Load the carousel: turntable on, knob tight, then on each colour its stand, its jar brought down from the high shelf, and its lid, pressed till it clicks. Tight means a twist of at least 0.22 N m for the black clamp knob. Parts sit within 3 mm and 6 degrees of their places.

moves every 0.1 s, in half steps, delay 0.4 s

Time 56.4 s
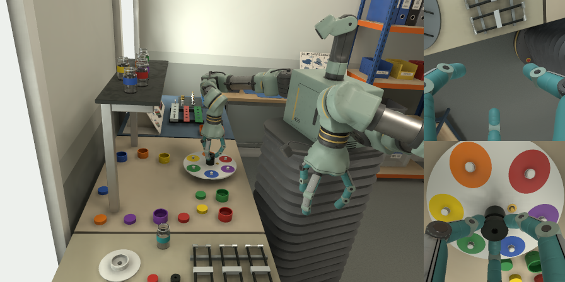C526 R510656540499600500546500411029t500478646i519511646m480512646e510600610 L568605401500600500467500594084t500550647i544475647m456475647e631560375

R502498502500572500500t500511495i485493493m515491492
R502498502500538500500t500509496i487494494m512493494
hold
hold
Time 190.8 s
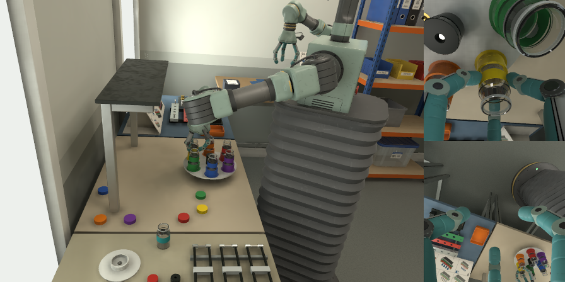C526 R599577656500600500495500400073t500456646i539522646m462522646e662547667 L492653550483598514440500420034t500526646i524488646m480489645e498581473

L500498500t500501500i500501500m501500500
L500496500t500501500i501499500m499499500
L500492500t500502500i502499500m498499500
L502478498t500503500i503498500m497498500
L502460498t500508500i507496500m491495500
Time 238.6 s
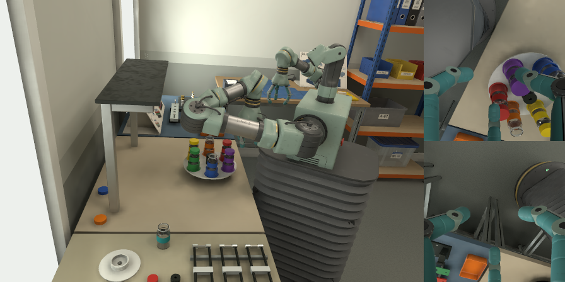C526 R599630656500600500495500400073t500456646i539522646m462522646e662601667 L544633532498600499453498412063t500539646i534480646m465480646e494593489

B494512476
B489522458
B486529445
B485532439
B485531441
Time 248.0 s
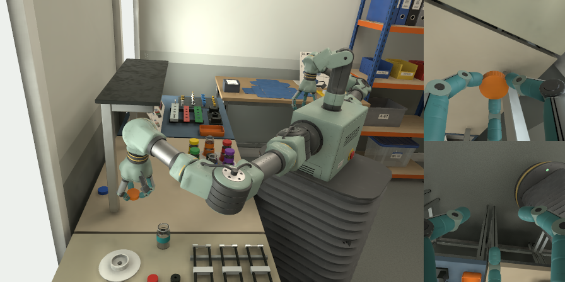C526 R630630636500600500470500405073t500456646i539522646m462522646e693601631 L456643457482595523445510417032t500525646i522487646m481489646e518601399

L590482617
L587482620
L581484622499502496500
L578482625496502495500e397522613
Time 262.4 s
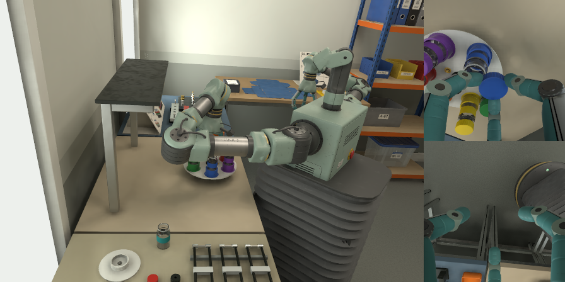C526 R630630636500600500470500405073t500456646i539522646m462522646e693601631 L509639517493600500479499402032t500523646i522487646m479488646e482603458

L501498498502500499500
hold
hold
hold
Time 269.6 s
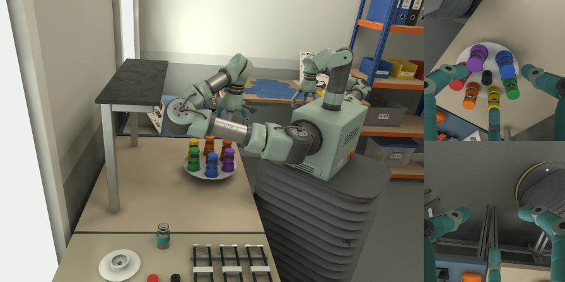C526 R630630636500600500470500405073t500456646i539522646m462522646e693601631 L524617520495600502478501402079t500548647i541476647m458476646e482589475

done
